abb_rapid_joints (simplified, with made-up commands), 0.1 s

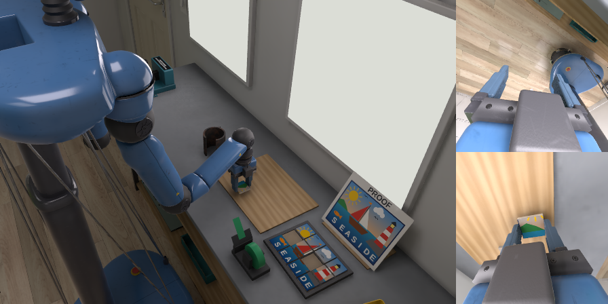R joints -14 11 95 0 -105 107, 488 -118 37, 0 0 -100, -100 6 0, 49. L joints 75 0 100 0 -100 -60, 173 561 -4, 0 1 -100, 26 -97 -1, 94. Torso joints 697. Base. Camera -151 -965 1092, 43 63 -64, 83 -56 1
T_ROB_R: MoveAbsJ [-13.6,10.5,95.0,-0.1,-105.3,107.0], v10, fine, tool0;
T_ROB_R: g_MoveTo 49.4;
T_ROB_L: MoveAbsJ [75.0,0.1,100.4,0.0,-100.1,-60.1], v10, fine, tool0;
T_ROB_L: g_MoveTo 94.0;
Set_torso [696.5];
Set_base [0.0,0.0,0.0];

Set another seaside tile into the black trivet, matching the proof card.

T_ROB_R: MoveAbsJ [-11.8,10.5,97.2,-0.1,-107.5,100.6], v100, fine, tool0;
T_ROB_R: g_MoveTo 46.9;
T_ROB_L: MoveAbsJ [75.0,0.0,100.4,0.0,-100.1,-60.1], v10, fine, tool0;
Set_base [0.0,-0.1,0.0];
